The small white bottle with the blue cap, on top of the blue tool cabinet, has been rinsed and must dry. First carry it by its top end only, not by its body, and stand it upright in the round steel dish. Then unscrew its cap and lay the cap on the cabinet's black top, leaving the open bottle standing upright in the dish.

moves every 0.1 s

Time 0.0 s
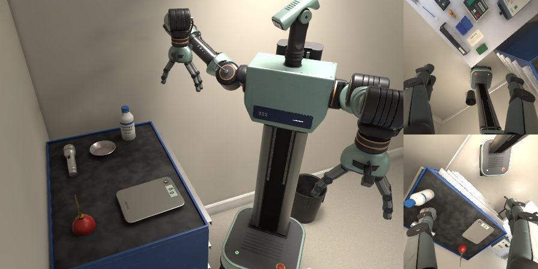C533 R481632535500600500592500462126t500425646i512574647m488574647e475599610 L583632383500600500408500538126t500575645i512426647m488426647e612600453

R501499501 L502500502
R501498501 L502498502e500500499
R502495501e500494499 L502495502e500498499
R502490501e501489500 L501490501e500493499
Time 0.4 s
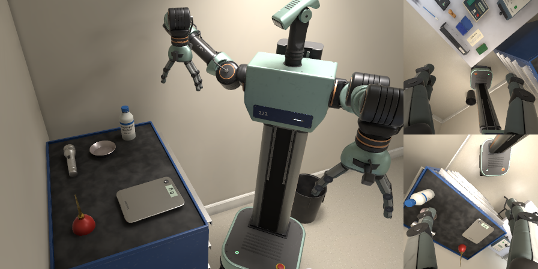C533 R481630535500600500592500462126t500425646i512574647m488574647e475599610 L583631383500600500408500538126t500575645i512426647m488426647e612599453

R502485501e501484500 L502486501e500488499
R501480501e500480499 L502481502e500482499
R501477501e503475500 L502477502e499484497
R501473501e508469501 L501473502e499482498
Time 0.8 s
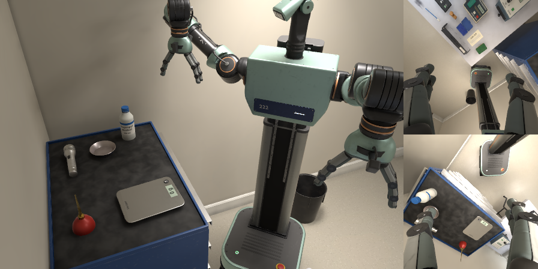C533 R481622535500600500592500462126t500425646i512574647m488574647e475591610 L583622383500600500408500538126t500575645i512426647m488426647e612592453

R502472501e508468501 L502473501e500479499
R502473501e504472500 L502473501e500477500
R502474501e502474500 L502474501e500477500
R501476501e500476499 L501475502e500478500
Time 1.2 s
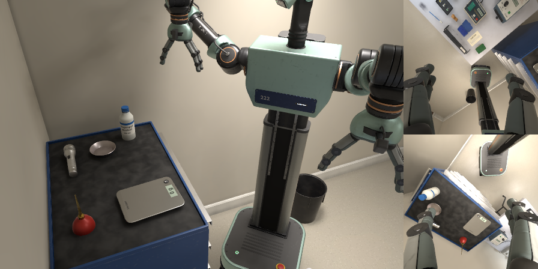C533 R481612535500600500592500462126t500425646i512574647m488574647e477579610 L583613383500600499408500538126t500575645i512426647m488426647e612583453

R501475501e501474499 L501475502e500477500
R501475501e501474500 L501475501e500477500
R502476501e501475499 L502476501e500478499
R502476501e500475499 L502476501e500478499
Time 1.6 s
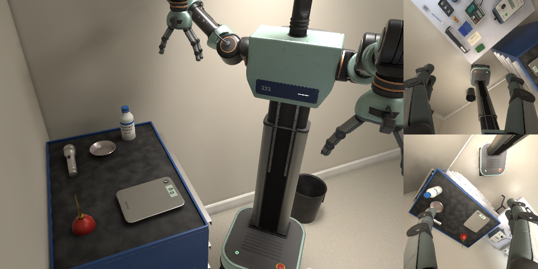C533 R481601535500600500592500462126t500425646i512574647m488574647e477569610 L583601383500600499408500538126t500575645i512426647m488426647e612572453

R501476501e500476499 L502476501e500478499
R501475501e501476499 L502476501e500478499
R501476501e500476499 L502476501e500478499
R502477501e500477499 L502477501e500479499
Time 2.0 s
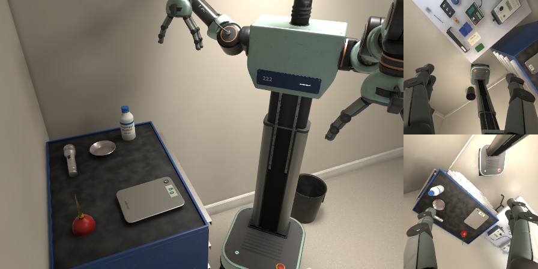C533 R481591535500600500592500462126t500425646i512574647m488574647e477559610 L583591383500600499408500538126t500575645i512426647m488426647e612562453

R502475501e501475500 L502475502e500478500
R502474501e502474500 L502475502e500477500
R501474501e502474500 L502474502e500477500
R502476502e500476499 L502476502e500479499
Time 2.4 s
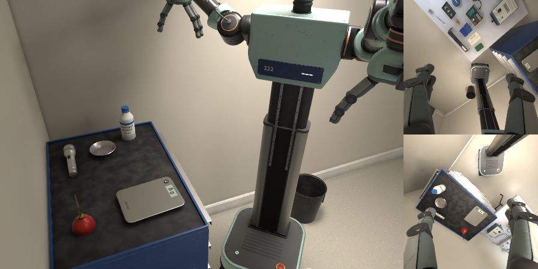C533 R481581535500600500592500462126t500425646i512574647m488574647e477549610 L583581383500600500408500538126t500575645i512426647m488426647e612552453

R501477501e500476499 L502476501e500479499
R501476501e500475499 L501476501e500479499
R501476501e500476499 L502477501e500479499
R502478501e497480499 L502479502e500480499
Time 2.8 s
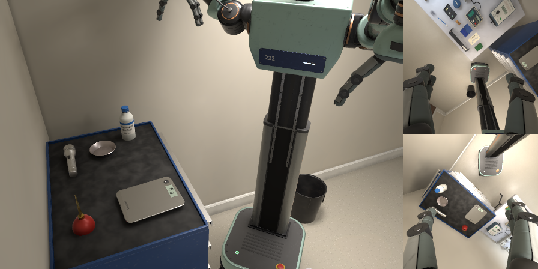C533 R481572535500600500592500462126t500425646i512574647m488574647e477539610 L583573383500600500408500538126t500575645i512426647m488426647e612542453

R502483501e492486497 L502482502e500477500
R502487501e494490498 L502486502e500482501
R501492502e498493499 L502492502e500492500
R501496502
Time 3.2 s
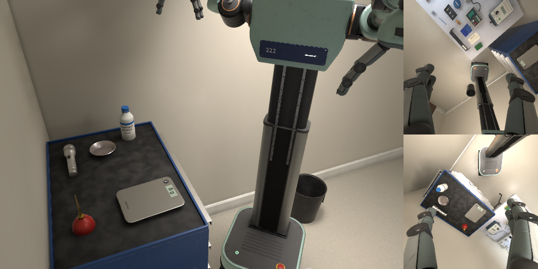C533 R481567535500600500592500462126t500425646i512574647m488574647e474535610 L583567383500600500408500538126t500575645i512426647m488426647e612535453

hold
hold
hold
hold
R495506497503501500500t500506500i500494500m500494500
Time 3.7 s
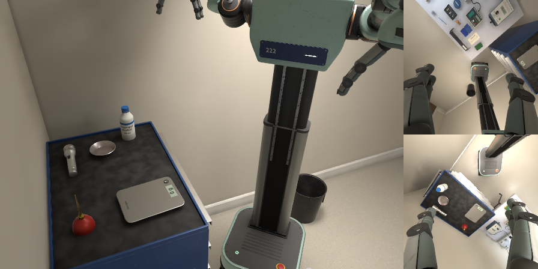C533 R481567535500600500592500462126t500425646i512574647m488574647e474535610 L583567383500600500408500538126t500575645i512426647m488426647e612535453

R487515491506502500500t500512500i500488500m500488500
R478526484510504499500t500511500i500489500m500489500
R471534481512505497500t500509499i500490499m500490499
R468538482513505497500t500507500i500489500m500489500
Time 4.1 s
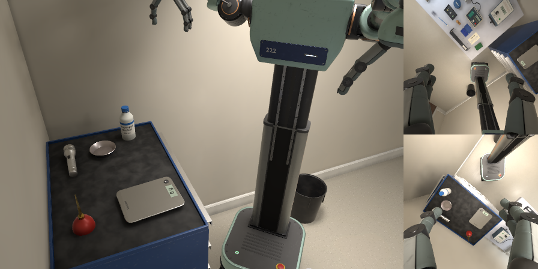C533 R473577529503599513590503457105t500438646i512560647m488560647e470532600 L584567383500600500408500538126t500575645i512426647m488426647e612535453

R468540485512505497500t500506500i500489500m500489500
R468540492510505498500t500506500i500488500m500488500
R468540497507505498500t500507500i500489500m500489500
R467539503506505498500t500507500i500489500m500489500
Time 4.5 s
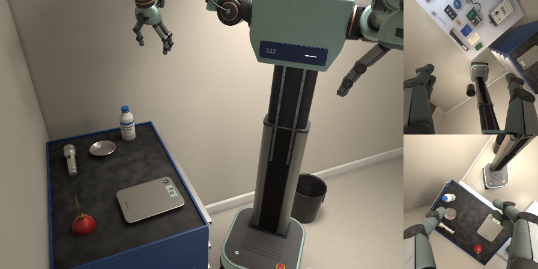C533 R459594524509596528587506452083t500446646i512546647m488546647e462535588 L583567383500600500408500538126t500575645i512426647m488426647e612535453

R466540507505506498500t500508500i500495500m500495500
R467541510503506498500t500509500i500495500m500495500
R469540512502505498500t500509500
R471541514501505498500t500500499
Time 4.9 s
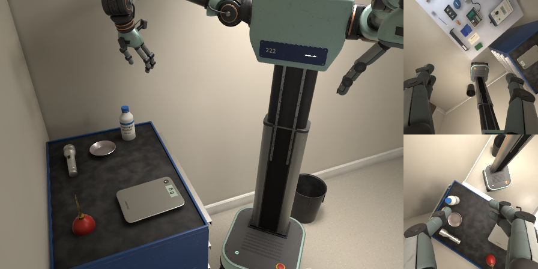C533 R444612528516593532583505445066t500456646i512539647m488539647e455552587 L583567383500600500408500538126t500575645i512426647m488426647e612535453

R473541515501506498500t500512498i500488498m500488498
R475543516500506498500t500502500i500498500m500498500e496548503
R477541518501506498500t500514499i500492499m500492499e498530501
R480538518501505498500t500499501i500505501m500505501e500514500
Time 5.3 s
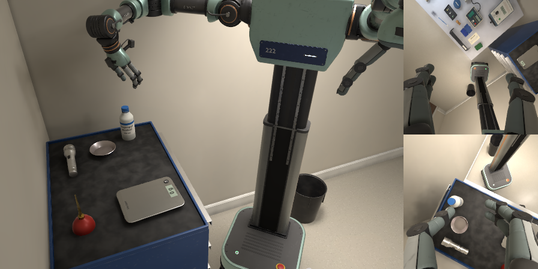C533 R433630533523592531578502438053t500463645i512533646m488533646e453570588 L583567383500600500408500538126t500575645i512426647m488426647e612535453

R482534520501505499500e499497498 Le499501500
R483533520501504499500e499482494
R482534523501504499500e497473484 Le500499500
R483533523501504499500
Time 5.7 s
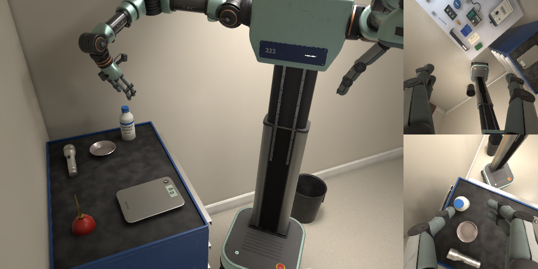C533 R424645542528591532574501433058t500462646i512537647m488537647e452566585 L583567383500600500408500538126t500575645i512426647m488426647e612535453

R486527520501504499500
R491519515501503500500
R496509509
hold
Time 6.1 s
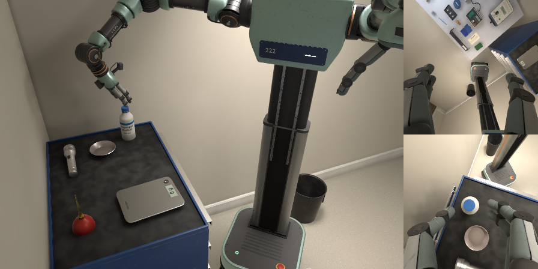C533 R419654548530590532571501430059t500461646i512537647m488537647e451562579 L583567383500600500408500538126t500575645i512426647m488426647e612535453

R503498501
hold
hold
hold
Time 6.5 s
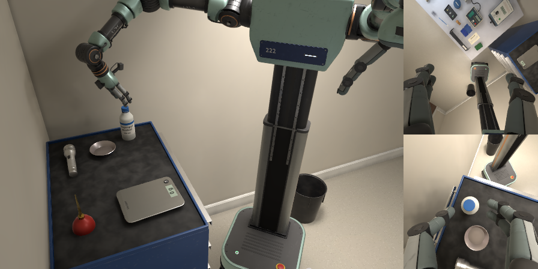C533 R419654548530590532571501430059t500461646i512537647m488537647e451562579 L583567383500600500408500538126t500575645i512426647m488426647e612535453

hold
R503497503
R505496504
hold
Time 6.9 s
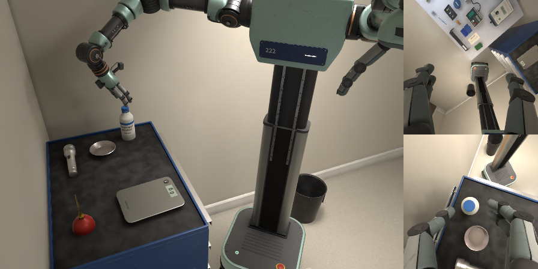C533 R420654548530590532571501430059t500461646i512537647m488537647e451563581 L583567383500600500408500538126t500575645i512426647m488426647e612535453

hold
hold
hold
R503505505500493500500t500504500i500496500m500496500
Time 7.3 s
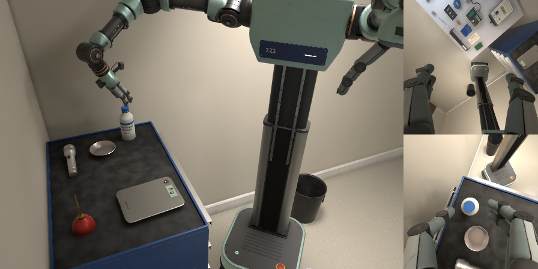C533 R420654548529590532572501430059t500462646i512537647m488537647e451564581 L583567383500600500408500538126t500575645i512426647m488426647e612535453

R504512509499486500500t500512500i500488500m500488500
R505518509499483500500t500512500i500488500m500488500
R504519506498485500500t500513500i500487500m500487500
R504517504499490500500t500513499i500487499m500487499
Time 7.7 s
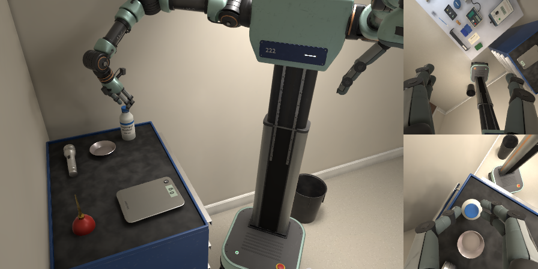C533 R421662551522591536585500448031t500476646i512524647m488524647e451565581 L583567383500600500408500538126t500575645i512426647m488426647e612535453

R503513501499495500500t500504499i500497499m500497499
R502508500500498500500t500509497i500493498m500493498
R502505501t500516494i500489496m500487496
Rt500521491i500485494m500483494
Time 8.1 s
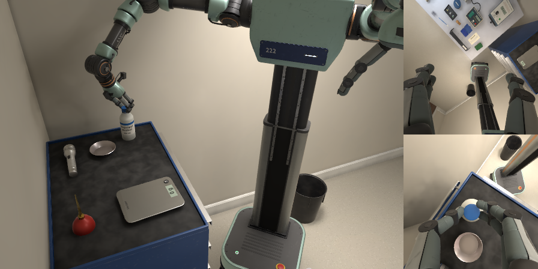C533 R421666551521590537587500450021t500481645i512518646m488520646e450562575 L583567383500600500408500538126t500575645i512426647m488426647e612535453

Ri500487495
Ri500487496m500483495
Rt500519492
hold
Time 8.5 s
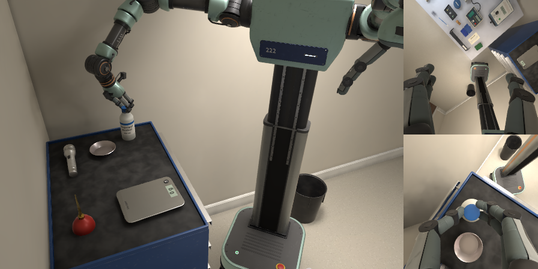C533 R421666551521591536587500450020t500482644i512517646m488520646e450562575 L583567383500600500408500538126t500575645i512426647m488426647e612535453

R502500501
hold
hold
R501496500500497500500
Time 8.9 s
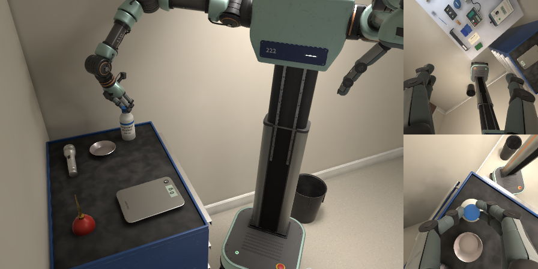C533 R421666550521591537587500450020t500482644i512517646m488520646e450562575 L583567383500600500408500538126t500575645i512426647m488426647e612535453

R499491499500494500500
R497486496500491499500
R496481493500489499500
R495478489500486499500
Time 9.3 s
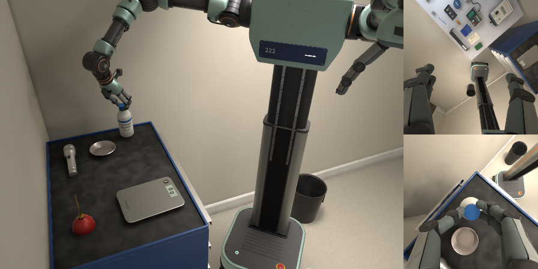C533 R418660548517590539593498463020t500482644i512517646m488520647e451560574 L583567383500600500408500538126t500575645i512426647m488426647e612535453

R494476487500483499500
R492479485499482499500
R490482484498481500500i500486494m500482493
R489487483498481500500
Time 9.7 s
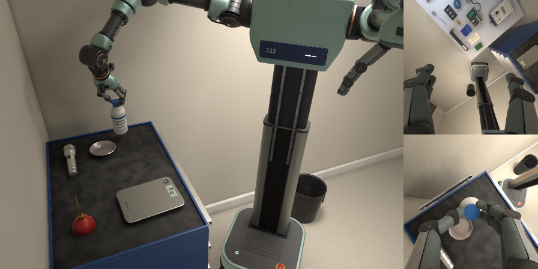C533 R414653541507591541599497489020t500482644i512517646m488520647e451554569 L583567383500600500408500538126t500575645i512426647m488426647e612535453

R489490483498482500500
R489493483497482501500 L502500503
R489495482496482501500
R489497482497482501500
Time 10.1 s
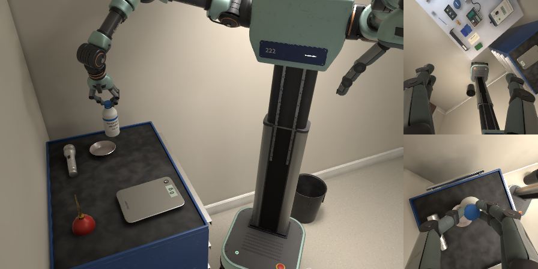C533 R408651533497592538599498515019t500482644i512517645m488520646e452550562 L583567383500600500408500538126t500575645i512426647m488426647e612535453

R488499482497482501500
R488502483497482501500
R489504484497482501500
R492504488498485501500
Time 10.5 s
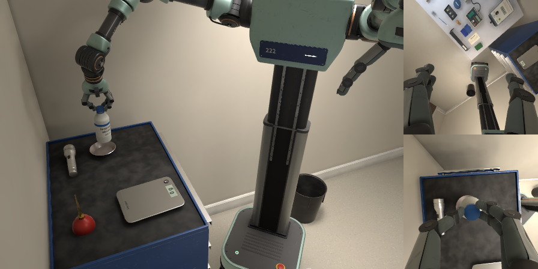C533 R402653526486594533592499540019t500482644i512517645m488520646e453549555 L583567383500600500408500538126t500575645i512426647m488426647e612535453

R494503492498489501500
R498501497
R500499500
hold
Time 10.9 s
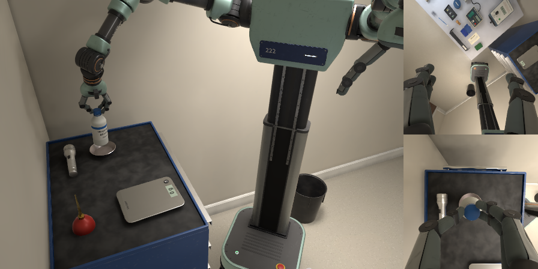C533 R401654524484594530589500546019t500482644i512517645m488520646e453549553 L583567383500600500408500538126t500575645i512426647m488426647e612535453

R502498501
R503499501
R502505500499500499500
R501511500498500498500
R501515501498500497500
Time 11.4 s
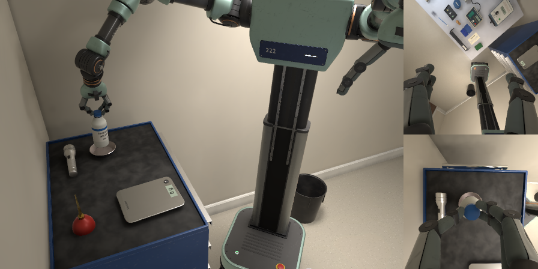C533 R401656524485594529589500546019t500482644i512517645m488520646e453550551 L583567383500600500408500538126t500575645i512426647m488426647e612535453

R500516502
R500515502499500499500
R501511502
R502506502t500518493i500487495
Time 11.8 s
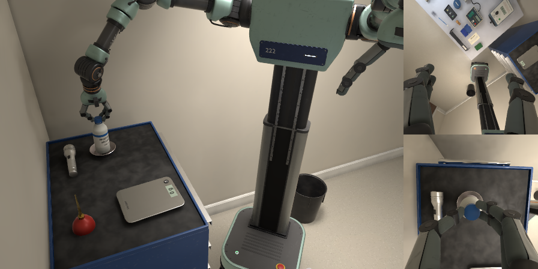C533 R400663524487595528589498546019t500482644i512517645m488520646e453554548 L583567383500600500408500538126t500575645i512426647m488426647e612535453

R502503501500500500500
R502501501
hold
R502499501
hold
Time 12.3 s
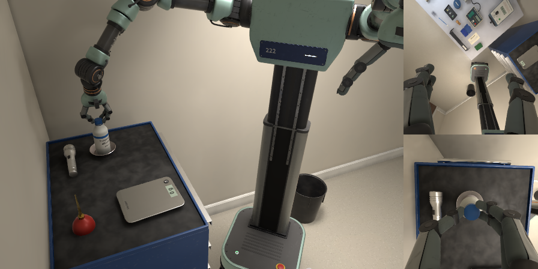C533 R400664524488595528589498546020t500482645i512517645m488520646e453555546 L583567383500600500408500538126t500575645i512426647m488426647e612535453

hold
R502500501t500509497i500493498m500491497
Rt500501500i500499500m500499500
Rt500499500i500502500m500502500
R502499502t500498500i500503500m500503500
